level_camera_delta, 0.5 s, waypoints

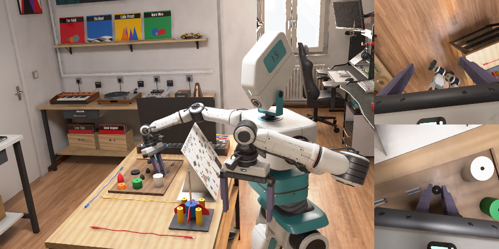R -198 864 1815, 27 94 -21, -63 1 -77, 25. L 142 607 971, 0 100 1, -88 0 48, 128. Base. Camera 890, -2 31 95, 100 7 0

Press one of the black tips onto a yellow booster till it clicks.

R498473501500500500475
